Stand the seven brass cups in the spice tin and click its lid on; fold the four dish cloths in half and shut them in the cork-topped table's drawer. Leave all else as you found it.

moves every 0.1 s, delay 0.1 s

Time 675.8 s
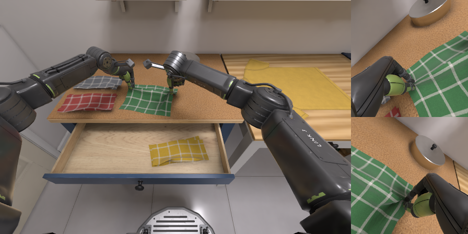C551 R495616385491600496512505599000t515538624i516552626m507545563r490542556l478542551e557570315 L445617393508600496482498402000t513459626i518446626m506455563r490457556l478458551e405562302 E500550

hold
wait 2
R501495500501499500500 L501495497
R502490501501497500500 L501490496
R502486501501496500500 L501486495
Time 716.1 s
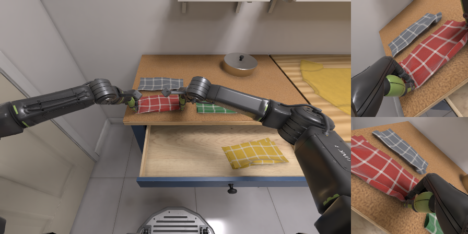C550 R506625368491600501485497599000t514541626i517555627m507545563r490543556l478542551e583579307 L454625363509600501488502401000t514457625i516448626m507455563r490458557l478459551e389567289 E500550

R501491500 L501491500r500499499
R500491500 L501491501
R500490501 L501489501e501494502
R500489502 L501488502t502492497i502509497m500500501r500500501l500500501e500491502
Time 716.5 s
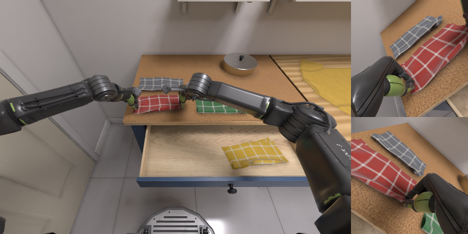C550 R506622368491600502485497599000t514541626i517555627m507545563r490543556l478542551e583578308 L454623364509600501488502401000t514457625i516448626m507455563r490458556l478458551e389566289 E500550

R501488503 L500488502t502497499i501504499m500500502r500500502l501501502e501494502
R501489503 L500489503t501497499m500501505r500501504l501501504e501496502
R500488504 L501489504m500501505r500501504l501502504
R500491503 L501491503i501504499m500501505r500501504l500501503
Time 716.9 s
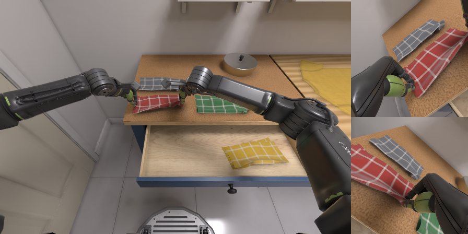C550 R506617370491600502485497599000t514541626i517555627m507545563r490543556l478542551e583575309 L454617365509600501488502401000t514458625i517447626m507456566r490458559l479459554e389562289 E500550

R501492502 L501492502t501497498l500501502
Lm500500502r500501502
L501499499t501496498l501500501
Lt501495498i500504498
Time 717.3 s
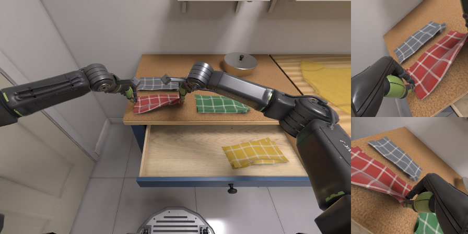C550 R506615371491600502485497599000t514541626i517555627m507545563r490543556l478542551e582574309 L454615366509600501488502401000t514459624i518448626m507456570r490460563l479461556e390561290 E500550

Lm500500499r500499499l500500499
Lt501504499i501496501
Lt501507501l500500499
Lt500511502
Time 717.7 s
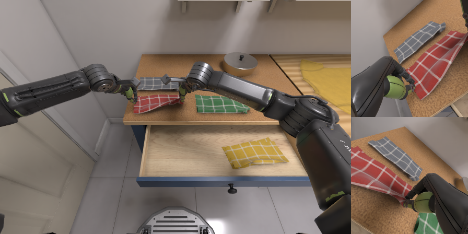C550 R506615371491600502485497599000t514541626i517555627m507545563r490543556l478542551e582574309 L454616366509600501488502401000t515461624i518445627m507456569r490459562l478460555e390561290 E500550

Lt499511502i501497501
Lt499510501
Lt499510501i501498501
Lt499510501i501498501
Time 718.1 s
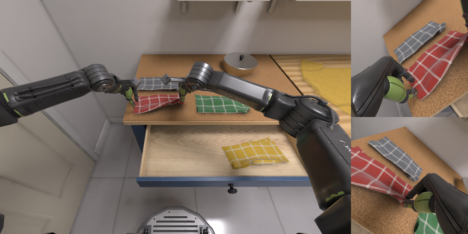C550 R506615371491600502485497599000t514541626i517555627m507545563r490543556l478542551e582574309 L454616366509600501488502401010t514474626i519442628m507456569r490459562l479460555e390561290 E500550

Lt498510500
Lt499508500i501498501
Lt499507499i501498500
Lt499507499i501498500
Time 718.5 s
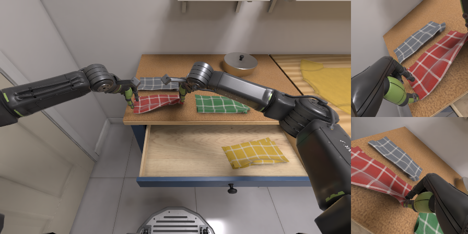C550 R506615371491600502485497599000t514541626i517555627m507545563r490543556l478542551e582574309 L454616366509600501488502401021t512485626i520440628m507456569r490459562l479460555e390561290 E500550

Lt499507499
Lt499508499i501498501
R500498499
R500495500500499500500 L503499499
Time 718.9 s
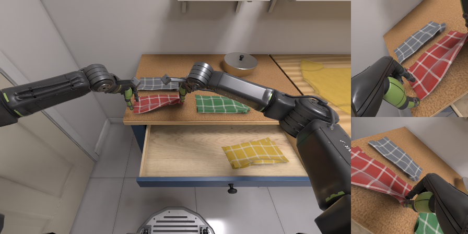C550 R506615371491600502485497599000t514541626i517555627m507545563r490543556l478542551e582574309 L454616366509600501488502401030t511493625i521441628m507456569r490459562l479460555e390561290 E500550

R500492501499497500500 L505499499500502500500i500498500
R500490502499496500500 L507499499500503500500i500498500
R500489503499496500500 L508498499500503500500i500498500
R499489502499496500500 L509498499500502500500
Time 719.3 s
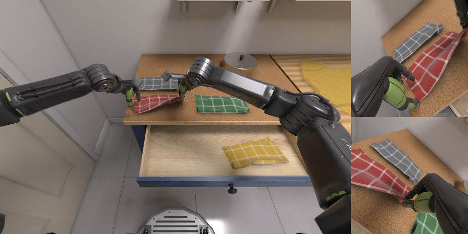C550 R506612371491600500480498598000t514541626i517555627m507545563r490543556l478542551e582572310 L456616366509600501485502401032t511494625i521439628m507456569r490459562l479460555e391561291 E500550

R499490502499496500500 L509498500500502500500i500501500
R500490502500497500500 L508499499500503500500
R500491502500497500500 L506499499
Li500499500
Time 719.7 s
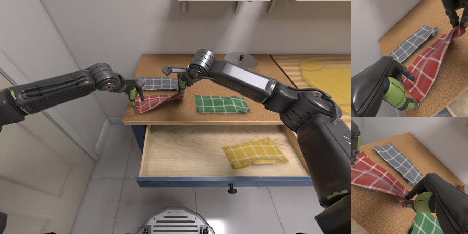C550 R505608373492600498475499597000t514541626i517555627m507545563r490543556l478542551e581570311 L459616366509600500481502402031t511495625i521439628m507456569r490459562l479460555e392562292 E500550

Li500498500
R501499499
Li500501500
Li500502499
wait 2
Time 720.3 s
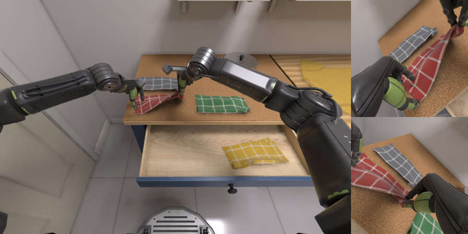C550 R505607373492600498474500597000t514541626i517555627m507545563r490543556l478542551e581569311 L460616366509600500481502402032t511495625i521439628m507456569r490459562l479460555e392562292 E500550

Li500503499
Li500504499
hold
hold
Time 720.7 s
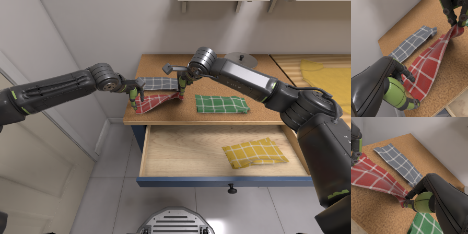C550 R505607373492600498474500597000t514541626i517555627m507545563r490543556l478542551e581569311 L460616366509600500482502402029t511495625i521444626m507456569r490459562l479460555e392562292 E500550

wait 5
L502500499500499500500
L503501499501497500500
L504502499501495500500
L504502498500493500500
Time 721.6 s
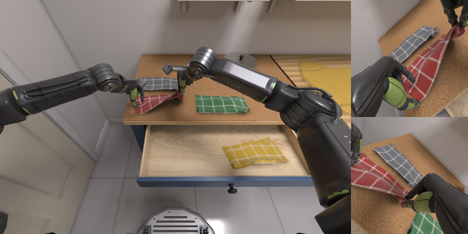C550 R505607373492600498474500597000t514541626i517555627m507545563r490543556l478542551e581569311 L460616366509600501484502401029t511494625i521444626m507456569r490459562l479460555e393562293 E500550

L505502498500492500500
L505503499501493500500
L504504499501493500500
L503505499500494500500
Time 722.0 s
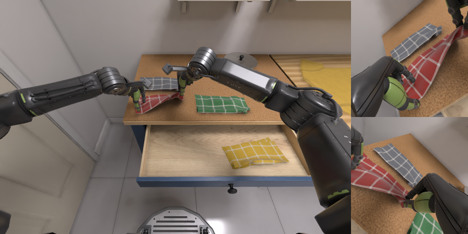C550 R505607373492600498474500597000t514541626i517555627m507545563r490543556l478542551e581569311 L462618366509600502494503400029t511494625i521444626m507456569r490459562l479460555e394563294 E500550

L504506498500495500500
L503508499500496500500
L502509499
L500509499
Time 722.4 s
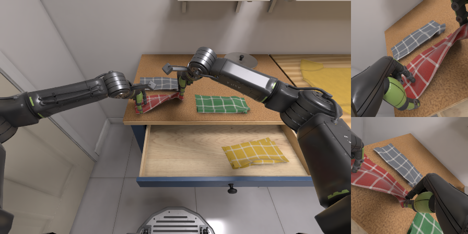C550 R505607373492600498474500597000t514541626i517555627m507545563r490543556l478542551e581569311 L463621366509600503502503400029t511494625i521444626m507456569r490459562l479460555e396566295 E500550

L500507499
L500506499
L501506499
L501506499e502500501
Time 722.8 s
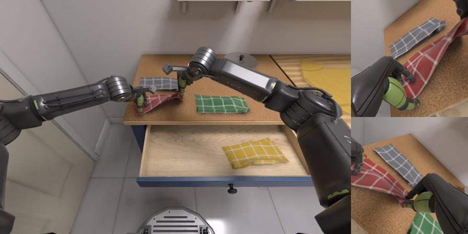C550 R505607373492600498474500597000t514541626i517555627m507545563r490543556l478542551e581569311 L463625366509600503502503400029t511494625i521444626m507456569r490459562l479460555e397568295 E500550

hold
hold
hold
hold
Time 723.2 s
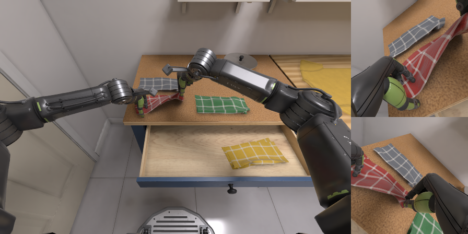C550 R505608373492600498474500597000t514541626i517555627m507545563r490543556l478542551e581570311 L463627366509600503502503400030t511496625i521444626m507456569r490459562l479460555e397568295 E500550

Lt501502500
Lt501503500
L500500499t501504500
Lt500501500
Lt500499500
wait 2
L501497499505500500500t501499500
L502494499509499500500
L503493498511499500500
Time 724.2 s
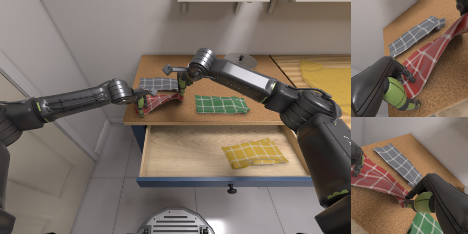C550 R505608373492600498474500597000t514541626i517555627m507545563r490543556l478542551e581570311 L463626366509599507502507400031t512496624i521444626m507456569r490459562l479460555e396569295 E500550

L503494498512499500500t500499500
L503495497512499500500t499499500
L503495497511499500500
L504495497511499500500
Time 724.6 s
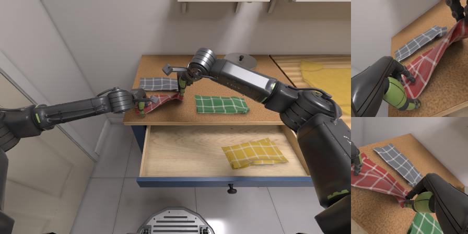C550 R505608373492600498474500597000t514541626i517555627m507545563r490543556l478542551e581570311 L464624366508597522504522402030t512495624i521444626m507456569r490459562l479460555e395571293 E500550

L504496498511499500500
L503496497511499500500
L503496497510499500500e500506498
L502497497507499500500
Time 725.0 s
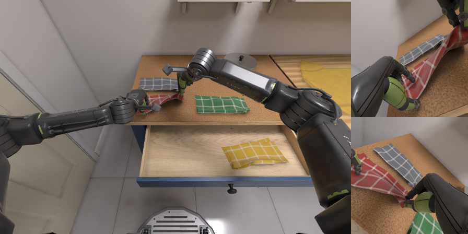C550 R505608373492600498474500597000t514541626i517555627m507545563r490543556l478542551e581570311 L465623366508592539505539408029t511495624i521444626m507456569r490459562l479460555e394576291 E500550

L501498499
hold
hold
L503499499501500500500
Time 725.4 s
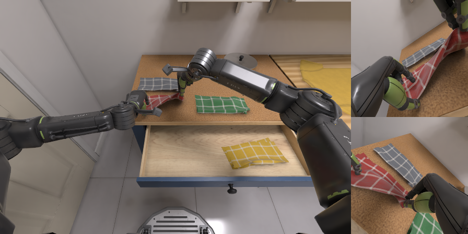C550 R505608373492600498474500597000t514541626i517555627m507545563r490543556l478542551e581570311 L465622366507590543506543410029t511495624i521444626m507456569r490459562l479460555e395576291 E500550

L506498499504500500500
L509498498506500500500
L511497498507499500500
L511497498507499500500
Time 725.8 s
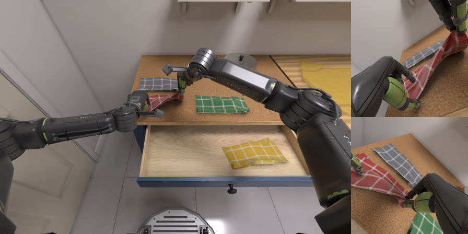C550 R505608373492600498474500597000t514541626i517555627m507545563r490543556l478542551e581570311 L468622366507587548506548412029t511495624i521444626m507456569r490459562l479460555e397579292 E500550

L510497499507499500500
L509498501506500500500
L507498503505500500500
L504499506
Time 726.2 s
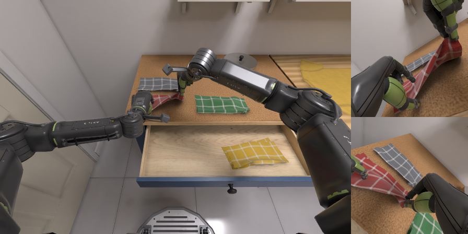C550 R505608373492600498474500597000t514541626i517555627m507545563r490543556l478542551e581570311 L472621367506582556507556417029t511495624i521444626m507456569r490459562l479460555e400582293 E500550

L502499509
L499498509e503496504
L498498507e501495503
L498499504
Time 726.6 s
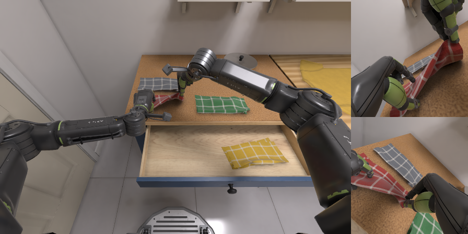C550 R505608373492600498474500597000t514541626i517555627m507545563r490543556l478542551e581570311 L472621371506582557507557418029t511495624i521444626m507456569r490459562l479460555e401581294 E500550

hold
hold
hold
L496499498
L493499498
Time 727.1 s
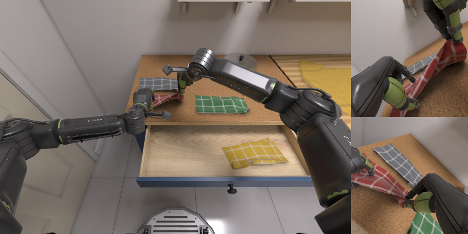C550 R505608373492600498474500597000t514541626i517555627m507545563r490543556l478542551e581570311 L472621372507582557507557418029t511495624i521444626m507456569r490459562l479460555e400581294 E500550

L491498498
L490498498
L490499497
L490499497
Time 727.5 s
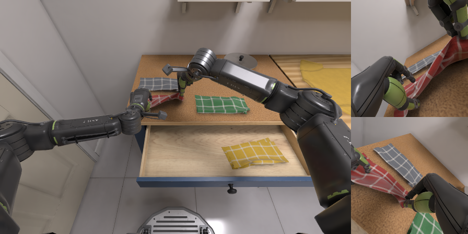C550 R505608373492600498474500597000t514541626i517555627m507545563r490543556l478542551e581570311 L467621371506582557507557418029t511495624i521444626m507456569r490459562l479460555e397581291 E500550

L491499497
L490499498
L491499498
L493499497
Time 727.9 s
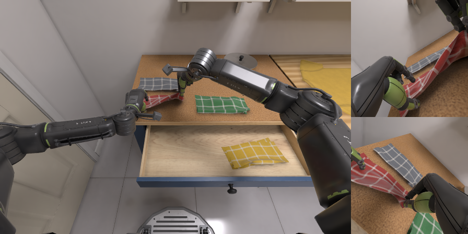C550 R505608373492600498474500597000t514541626i517555627m507545563r490543556l478542551e581570311 L464621370506582557507557418029t511495624i521444626m507456569r490459562l479460555e394580289 E500550

L496499498
hold
hold
hold
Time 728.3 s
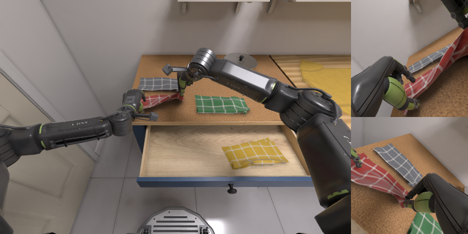C550 R505608373492600498474500597000t514541626i517555627m507545563r490543556l478542551e581570311 L462621370507582557507557418029t511495624i521444626m507456569r490459562l479460555e393580288 E500550

Lt501488500
Lt500490501
Lt500490501
Lt500492500
Lt501491500
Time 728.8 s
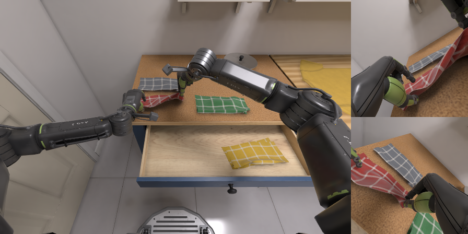C550 R505608373492600498474500597000t514541626i517555627m507545563r490543556l478542551e581570311 L462621370506582557507557418018t512483625i521444626m507456569r490459562l479460555e393580288 E500550

Lt501491500
Lt501493500
Lt501493500
Lt501493500
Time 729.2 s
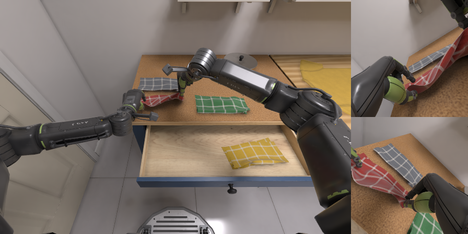C550 R505608373492600498474500597000t514541626i517555627m507545563r490543556l478542551e581570311 L462621370507582557507557418008t513473625i521444626m507456569r490459562l479460555e393580288 E500550

Lt501493500
Lt501492499
hold
hold
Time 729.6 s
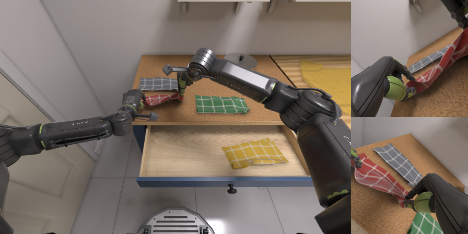C550 R505608373492600498474500597000t514541626i517555627m507545563r490543556l478542551e581570311 L462621370507582557507557418000t514465625i521444626m507456569r490459562l479460555e393580288 E500550

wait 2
Lt501497500i498501500m500500505r500501504l500501504
Lt500495500i495505500
Lr500501504
Lt500495500i498506499
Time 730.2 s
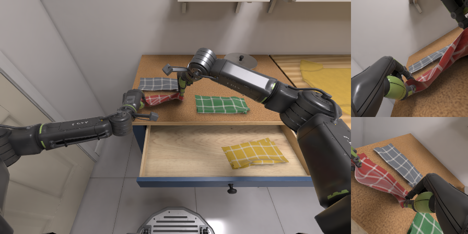C550 R505608373492600498474500597000t514541626i517555627m507545563r490543556l478542551e581570311 L462621370507582557507557418000t515461625i518446626m507457574r490460565l478461559e393580288 E500550

Lt501493499i501507498
Li501507498
Lt501495498i500505498
Lt501491497i501510497m500500498r500500498l501499499
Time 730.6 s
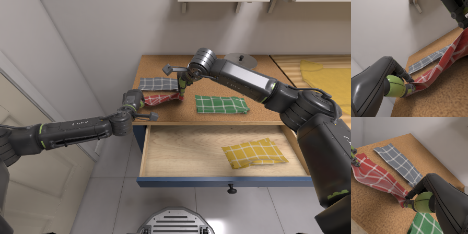C550 R505608373492600498474500597000t514541626i517555627m507545563r490543556l478542551e581570311 L462621370507582557507557418000t514461625i516446626m507456574r490460566l478461559e393580288 E500550

Lt502486495i502514495m500500497r500500497l501499497
Lt502484495i502514495m500500497
Lm500500497r500500497l501500497
Lm500500497r500500497l500500498
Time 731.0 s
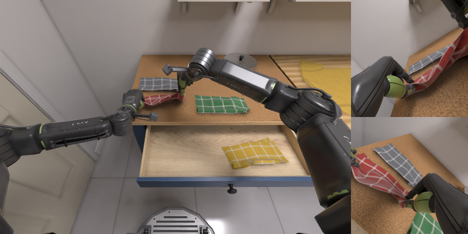C550 R505608373492600498474500597000t514541626i517555627m507545563r490543556l478542551e581570311 L462621370507582557507557418000t514461625i516447626m507456571r490460563l479460556e393580288 E500550

Lm500500497r500500497l500500498
L500498499m500500497r500500497l500500498
R501497499 L500496500499500501500m500500497r500500497l500499498
R501496500 L500493501498501501500m500500497l500499498
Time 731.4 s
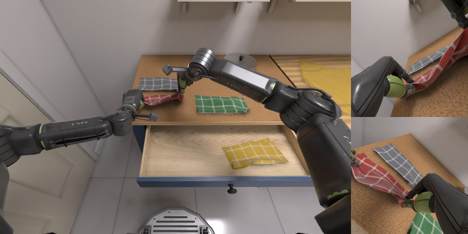C550 R505608373492600498474500597000t514541626i517555627m507545563r490543556l478542551e581570311 L461621370506582557507557418000t514461625i516447626m507456568r491460560l479460554e393580288 E500550

R501495501500501500500 L500490503497502500500m500500497r500499498l500499498e498489503
R501494502 L499488504496503500500m500500497l500499498e498485504
R501493502 L499488505495503500500m500499498
R501493502 L499488504495502500500r499499499l500499499
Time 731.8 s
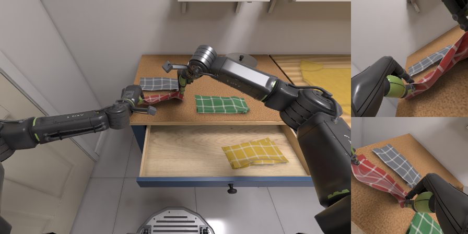C550 R506606374492600498475500597000t514541626i517555627m507545563r490543556l478542551e581568311 L461616372508585552503552414000t514461625i516447626m507456563r491459557l478459551e392574289 E500550

R501493501500501500500 L499487504495502501500m500499499
R502493501 L500486504496503501500r499499499
R502493502 L500487504496503500500r500499499
R501493502500501500500 L500488504495503500500r500498499
